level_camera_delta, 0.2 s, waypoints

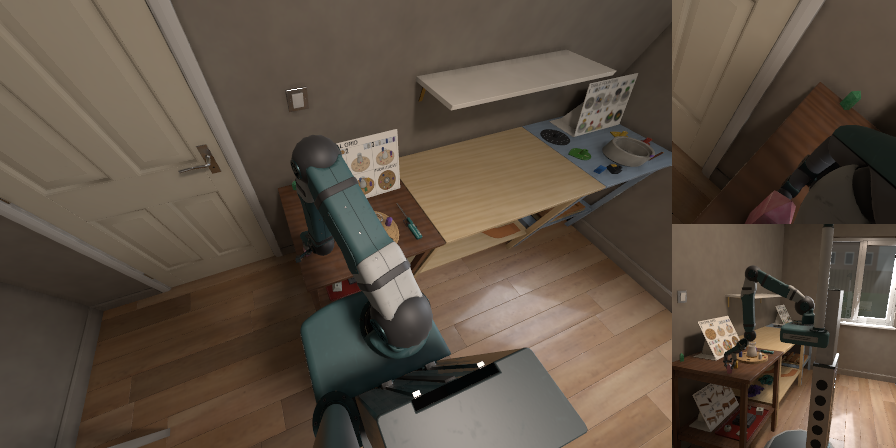R -125 860 448, -11 99 -5, -40 0 92, 9, tips 15 30 124, 16 64 125, 6 44 70. Base. Head -19 56. Camera 1661, 0 83 56, 100 0 0

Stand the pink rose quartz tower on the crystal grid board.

R500500500501499500491t501505499i500495499m500500497 B500500500
